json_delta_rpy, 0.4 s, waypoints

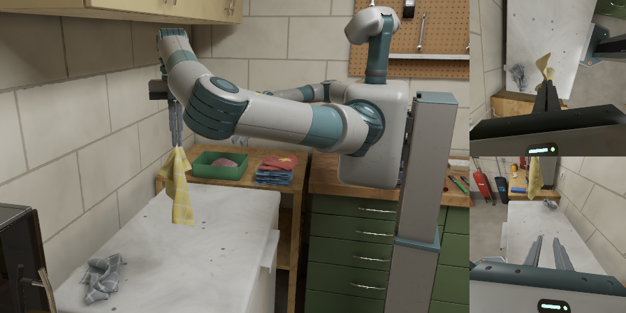R 557 -139 253, 15 85 -50, 99 -17 1, 29. L 520 372 382, -1 0 -100, -87 -48 1, 2. Base. Camera -35 1243 665, 38 -87 -30, -91 -40 1

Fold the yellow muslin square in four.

{"right": {"position": {"x": 0.1, "y": -0.3, "z": 0.1}}, "left": {"position": {"x": 24.8, "y": -60.3, "z": 28.7}, "rotation": {"roll": -0.3, "pitch": -0.2, "yaw": -16.2}, "grip": 0.03}, "base": {"forward": 0.0, "left": -0.1, "turn_left": 0.0}}
